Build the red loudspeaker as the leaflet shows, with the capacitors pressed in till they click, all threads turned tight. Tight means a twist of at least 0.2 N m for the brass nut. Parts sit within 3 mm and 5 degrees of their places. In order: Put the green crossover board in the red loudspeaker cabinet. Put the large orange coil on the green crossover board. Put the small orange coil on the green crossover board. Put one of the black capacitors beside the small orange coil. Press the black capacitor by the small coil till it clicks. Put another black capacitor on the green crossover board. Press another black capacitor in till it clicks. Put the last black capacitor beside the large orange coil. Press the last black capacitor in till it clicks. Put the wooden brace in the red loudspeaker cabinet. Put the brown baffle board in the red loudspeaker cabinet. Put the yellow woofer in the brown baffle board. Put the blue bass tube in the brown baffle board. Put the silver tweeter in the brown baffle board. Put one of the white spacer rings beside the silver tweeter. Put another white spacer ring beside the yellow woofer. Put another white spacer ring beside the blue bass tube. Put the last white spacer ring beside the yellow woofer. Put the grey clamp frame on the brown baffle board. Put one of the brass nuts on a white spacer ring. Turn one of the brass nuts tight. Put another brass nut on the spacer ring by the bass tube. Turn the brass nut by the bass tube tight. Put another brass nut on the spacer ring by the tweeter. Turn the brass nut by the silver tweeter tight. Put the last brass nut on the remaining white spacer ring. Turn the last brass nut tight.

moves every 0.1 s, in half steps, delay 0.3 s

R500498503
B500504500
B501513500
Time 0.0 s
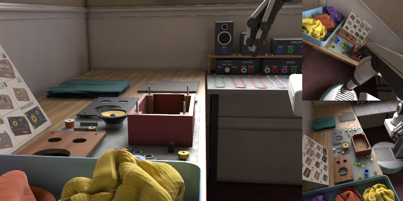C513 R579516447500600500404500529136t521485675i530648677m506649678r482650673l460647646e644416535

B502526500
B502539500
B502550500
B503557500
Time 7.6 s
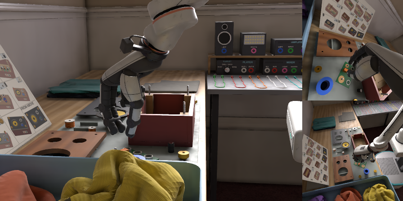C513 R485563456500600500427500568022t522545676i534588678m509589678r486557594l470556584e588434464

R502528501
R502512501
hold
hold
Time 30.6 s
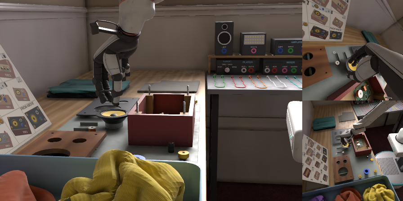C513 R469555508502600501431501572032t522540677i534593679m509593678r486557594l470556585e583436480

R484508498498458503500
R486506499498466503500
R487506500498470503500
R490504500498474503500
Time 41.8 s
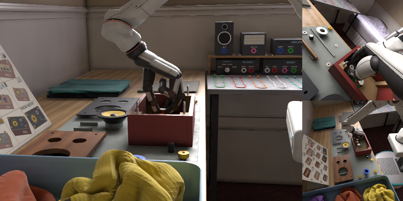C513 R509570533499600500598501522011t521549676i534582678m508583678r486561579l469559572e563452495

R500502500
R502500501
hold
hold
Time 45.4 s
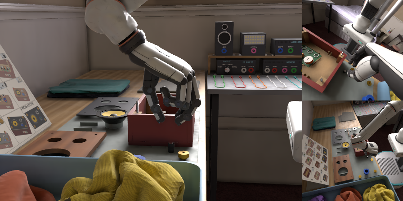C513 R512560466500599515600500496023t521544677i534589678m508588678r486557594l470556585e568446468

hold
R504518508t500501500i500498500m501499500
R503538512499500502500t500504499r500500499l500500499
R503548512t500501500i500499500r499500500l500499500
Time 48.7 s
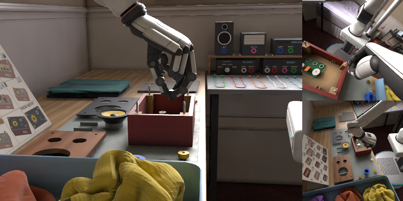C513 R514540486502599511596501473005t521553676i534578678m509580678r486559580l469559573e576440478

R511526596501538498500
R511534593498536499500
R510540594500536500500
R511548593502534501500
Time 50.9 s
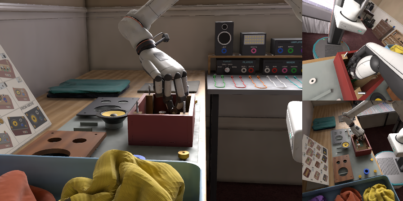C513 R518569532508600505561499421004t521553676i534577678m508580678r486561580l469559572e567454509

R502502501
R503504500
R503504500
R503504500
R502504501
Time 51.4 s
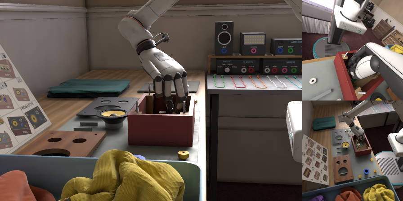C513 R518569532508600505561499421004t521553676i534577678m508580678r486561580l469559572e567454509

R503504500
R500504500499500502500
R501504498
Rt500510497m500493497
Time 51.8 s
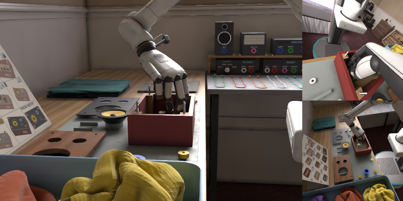C513 R518570533508600505561499421004t521553676i534577678m508580678r486561580l469559572e566455509

R503500500
hold
hold
Rt500505499i499497499m500497499
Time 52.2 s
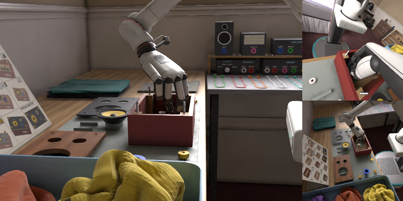C513 R518571532508600505561499421004t521553676i534577678m509580678r486561580l469559572e566455509

Rt501500500i500501500m500499500
Rt500499500m500501500
Rt500499500i500502500m500502500
Rt500498500i500502500m500503500
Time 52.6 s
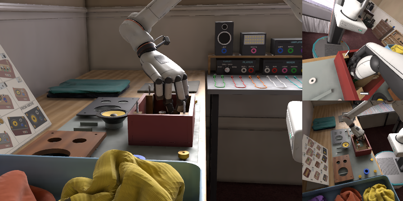C513 R518571532508600505561499421006t521552677i534578678m509580678r486561580l469559572e566455509

Rt500498500i500503500m500503500
Rt500497500i500504500m500504500
Rt500499500i500505500m500502500r500499502l500499502
Rt500499500l501497504
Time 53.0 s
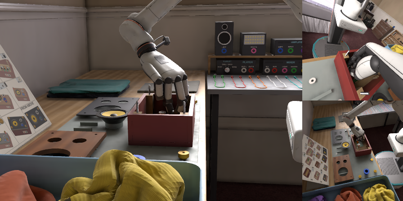C513 R518571533508600505561499421010t521550677i534580678m509583678r486561580l469559572e566455509

Rr500497509l501497507
R500492500r500498506l501499504
R500482500l500499503
R501474498r500500503l500500502
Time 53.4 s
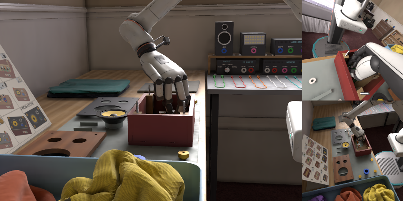C513 R518571532508600505561499421015t521548677i534585678m509585678r486558586l469556578e566455509

R503474500
R503482500r500500503l501500502
R502490501i499500500r500500503l501500502
Rr500500503l501500502
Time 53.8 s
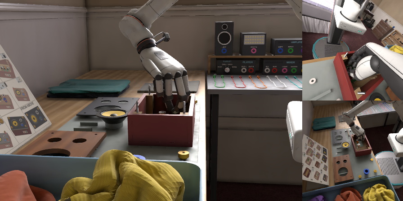C513 R518566533508600505561499421015t521548677i534585678m509585678r486558590l469556581e568453508

Rr500500503l500500503
R501500498
hold
Rt500503500i500497500m500497500l501500501
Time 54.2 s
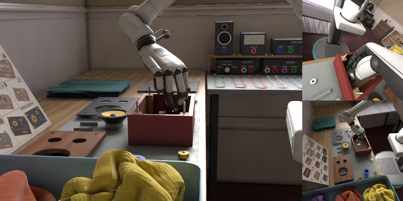C513 R518566533508600505561499421015t521548677i533585678m509585678r486558593l470556583e568453508

R504496498500498500500t500505500i500495500m500495500
R505494496500494503500i500495500m500495500
R505492496500490503500t500505500i500495500m500495500
R507492498500490503500t500504500i500495500m500495500
R506494499500492503500t500504500i500494500m500495500
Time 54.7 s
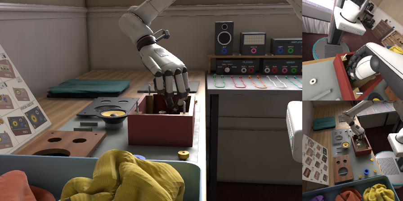C513 R519566532508600505562499421009t521552677i533582678m509582678r486558594l470556585e569452508

R504496498499492502500t500504500i500495500m500495500
R504504498499494502500t500501499i500498499m500499499
R503510500t500505499i500497499m500498499r500500497l500500497
R503512500t500505499m500498499r500500496l501500496
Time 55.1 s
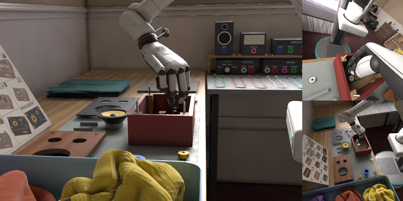C513 R519564532505600505567501426000t521556677i533575678m509576678r486558594l470556585e570450506

R503512500r500500496
R503514500t500503499r500500496l501501496
R503516500t501504498r500500496
R504522501i499498499r500501496l500501497
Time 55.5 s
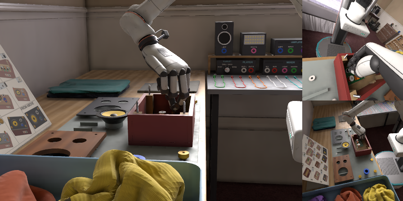C513 R519567532504600505569501427000t521559676i534573678m509574677r486557591l470556582e569451506

R503528502r499501497l500501498
R505532504r499501497l500501498
R506532499
R508534499
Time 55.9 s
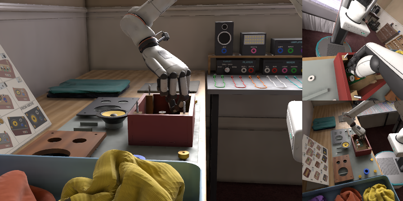C513 R519568532504600505568501427000t522559675i534573678m509575678r486558586l470557577e569451507

hold
hold
R506518499
R506502499
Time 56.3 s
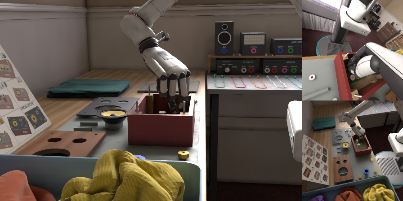C513 R519568532503600506568503427000t522561675i534574678m509576678r486558584l469558576e569451507

R504488501
R503476500
R501478498t500503500r500501500
hold
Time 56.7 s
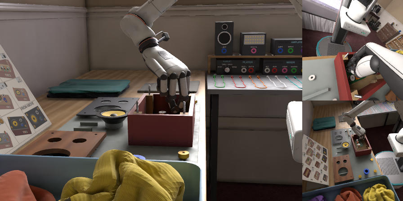C513 R519567532504600505569501427000t522559676i534573678m509575678r486558584l469558576e569451506

Rm500498499
Rr500501499
hold
R503494500t500499500i500501500m500502500r500500502l501499502
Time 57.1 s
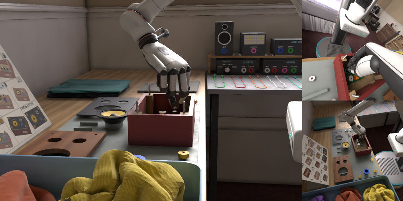C513 R519565532504600505569501427000t521560676i534573678m509574678r486559584l469558576e570450506

R502486501t500492500i501508500m500508500l500500504
R500462503500496500500t500487500i501515501m500512500r500496506l501498507
R500438507500490500500t500488500i500512500m500511500r500497506
R497428518497476500500l501498504
R494432528496462499500r500500503
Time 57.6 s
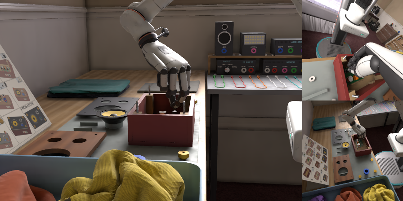C513 R519561532504600505569500428006t521553676i534581678m509581678r486558587l469557580e571449505

R491446536496452499500r500501502l500500501
R489464539496444499500
R489480542495442496500r500501501
R489490544496442495500
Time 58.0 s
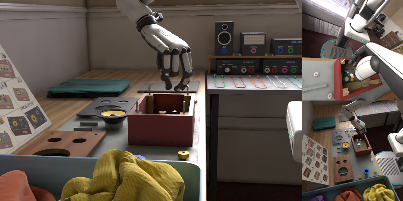C513 R518548536502600503583500444020t521546676i534587678m509587678r486556592l470555584e572447504

R488498546498440496500
R487502548497440498500
R486508549496440495500
R488514550496440495500
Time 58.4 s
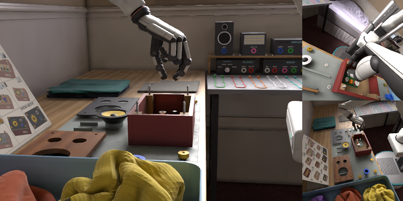C513 R516544546503600500599497485020t521546676i534587678m509587678r486557593l470555585e569450503

R486518552496440495500
R485520554499440494500
R483524557499440494500
R483526557500440493500
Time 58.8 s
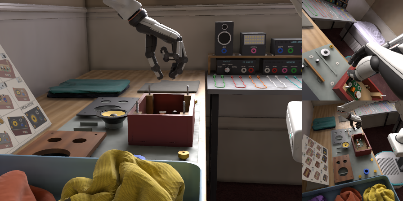C513 R512546558508600497593493535020t521546676i534587678m509587678r486557593l470555585e567451502

R482528561500440493500
R480530565500442493500
R480532567503444492500
R484532563505450494500
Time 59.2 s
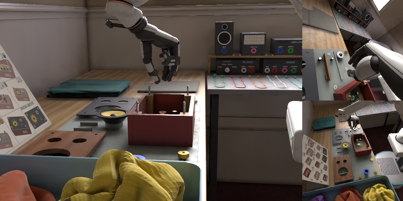C513 R508552571515599501568489572020t521546676i534587678m509587678r486557593l470555585e567451503

R486530549504458495500
R490526537502470497500
R496514519503484500500
R501504506
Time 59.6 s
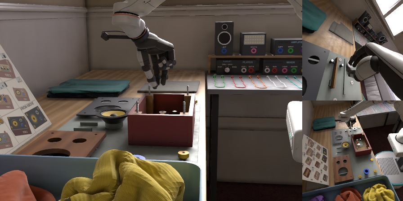C513 R505559584520598507536486592020t521546676i534587678m509587678r486557593l470555585e567452505

hold
hold
R508518503
R514536508
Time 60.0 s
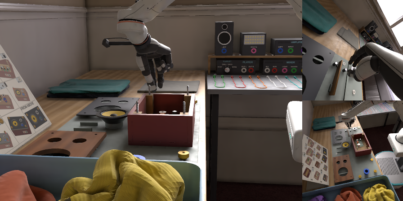C513 R504561587520598510530485594020t521546676i534587678m509587678r486557593l470555585e567453506

R516548509502500501500
R511548506
R509542502
R504530501
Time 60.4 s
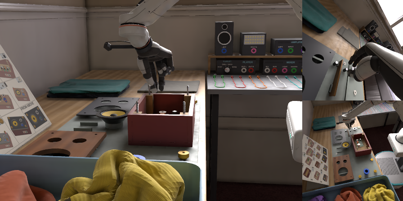C513 R505566588520598510530484594020t521546676i534587678m509587678r486557593l470555585e566454508

R500514500
R501504498
hold
hold
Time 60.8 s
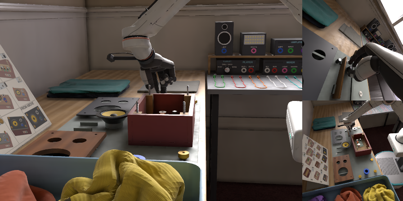C513 R507575589519598511530484594020t521546676i534587678m509587678r486557593l470555585e564457509

Rt500502500i500498500m500498500
Rt500504500i500496500m500496500
Ri500496500m500496500
Rt500503500i500495500m500496500
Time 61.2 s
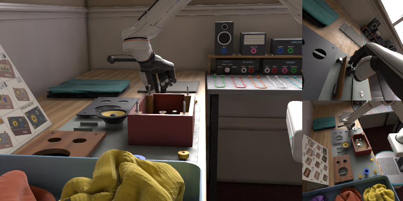C513 R507575589519598511530484594019t521546676i534587678m509587678r486557593l470555585e564457509

Rt500503500i500495500m500496500
Rt500503500i500495500m500496500
Rt500501500i500497500m500495500
Rt500498500i499500500m500495500
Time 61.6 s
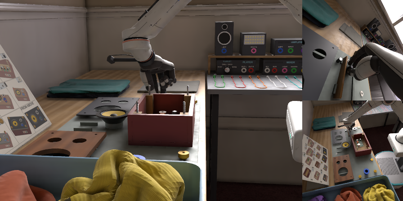C513 R507575589519598511530484594010t521550676i534581678m509582678r486557593l470555585e564457509

Rt500504499i499497499m500499499
Rt501510497i499496498m500499498r500501496l500501497
R501494498t501511497r500500496l501501496
R502470494i499495499m500498499r500500496
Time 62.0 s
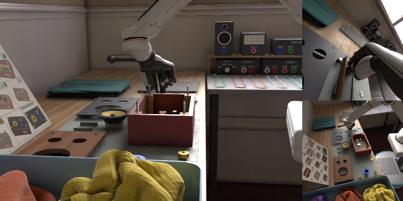C513 R507575589519598511530484594007t521550677i534580678m509578678r486557593l470555585e564457509

R502440487t501508498m500497499r499500496l501501496
R506422465499498502500t501508498i499494498r499500496
R511422441499496502500t501509498i499494498m500496499r500501496l500501497
R513432422500494500500t501511497i499493497m499496498r500501496l500501497
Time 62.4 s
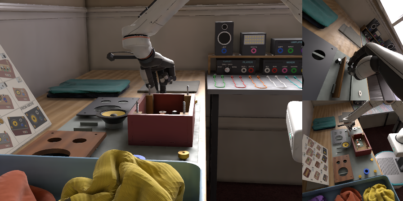C513 R507569588519598511530484594006t521552676i534580679m509579677r486557588l470557580e566454507

R515444409500496500500m499495498r500501496l500501497
R518458401499496502500t501512497i498492498r500501496l500501497
R519468397497494500500l500501497
R517476396498494499500r499502498l500501497
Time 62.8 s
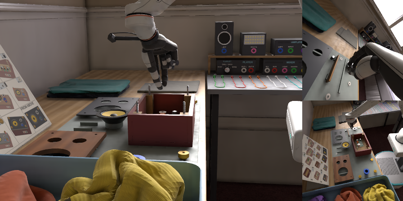C513 R509554572517598512526484595005t521553676i534579678m508578677r486558583l469558576e576442497

R517484396498494499500
R520494393497494500500
R519504394497494500500t503512496r500502499
R517524403497496500500
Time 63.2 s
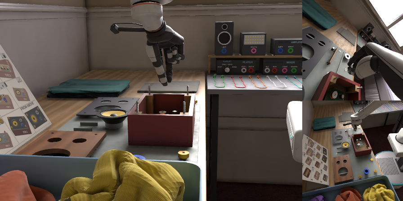C513 R512548549515598513522484596004t520553677i534579679m508578677r486559580l469560572e586435486

R515542416497496500500
R513562435
R508574456497498500500
R505570476
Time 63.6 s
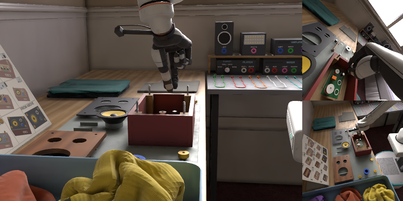C513 R516554526513598514518484597004t521553676i534579679m508578677r486561580l469560572e589433480

R504554491
R503530500
Ri498491497
hold
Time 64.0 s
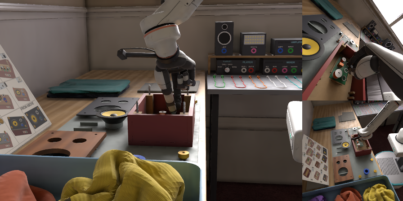C513 R517567521514598513517485597004t521553676i534579679m508578677r486561580l469560572e582436478

hold
hold
hold
hold
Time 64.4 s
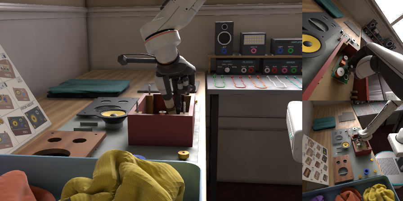C513 R517569521513598512517485597004t521553676i534579679m508578677r486561580l469560572e581437478

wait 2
R502500501500498500500
R502502501500494500500
R502504501i498491496m500497499
R503504500500498500500
R503504500
R502504501
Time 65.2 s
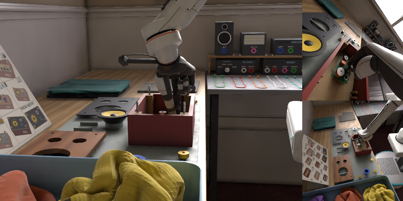C513 R517569522513598513515485598004t521553676i534579679m508578677r486561580l469560572e581437478

R502504501
R502504501
R502506501
R502498501
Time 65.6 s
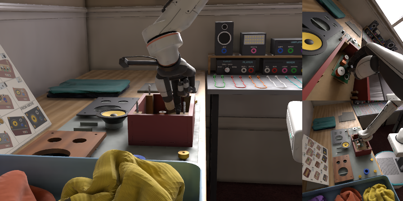C513 R517570521513598513514485598004t521553676i535579678m508578677r486561580l469560572e581437478

hold
hold
hold
hold
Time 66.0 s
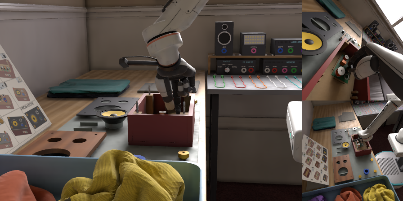C513 R517570522513598513514485598004t520553676i535579678m508578677r486561580l469560572e581437478

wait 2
Rt504512497i497491497
R502498501
R503498502
R504498501
R504500501
R503502500
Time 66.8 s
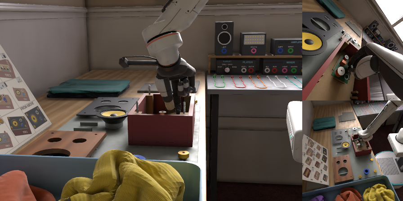C513 R517570522513598513514485598004t521553677i534579678m508578677r486561580l469560572e581437478

R502504501
R502506501
R502498501
hold
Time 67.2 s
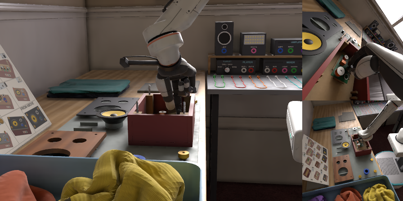C513 R517570522513598513514485598004t521553677i534579678m508578677r486561580l469560572e581437478

hold
hold
hold
hold
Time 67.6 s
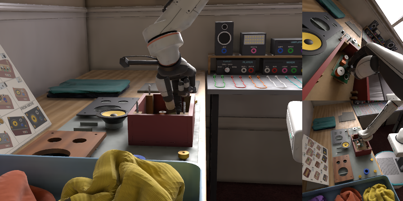C513 R517570522513598513514485598004t521553677i534579678m508578677r486561580l469560572e581437478

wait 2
R503498500
hold
R500498497
hold
R500502500
R502504501
R502504501
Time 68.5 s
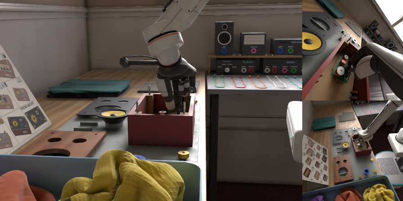C513 R517570521513598513514485598004t521553677i534579678m508578677r486561580l469560572e581437478

R503506500
R503506500
hold
hold
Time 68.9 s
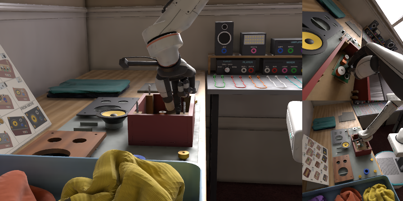C513 R517571521513598513514485598004t521553677i534579678m508578677r486561580l469560572e580437478

Rt504512496m500498499
hold
hold
R502498501
hold
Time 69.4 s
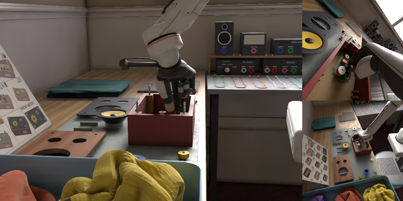C513 R517571521513598513514485598004t521553676i534579678m508578677r486561580l469560572e580437478

hold
hold
Rt503508498i498493498m500499500
Rt501502499i500498499
Rt500499500i500501500m500501500
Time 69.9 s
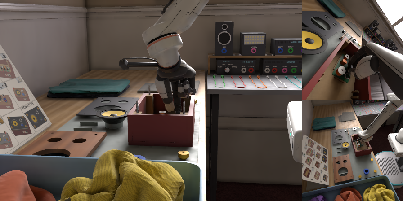C513 R517571521513598513514485598004t521553676i534579678m508578677r486561580l469560572e580437478

Rt500499500i500501500m500501500
Rt500498500i499502500m500503500
Rt500497500i500502500m500503500
Rt500496500i500504500m500505500
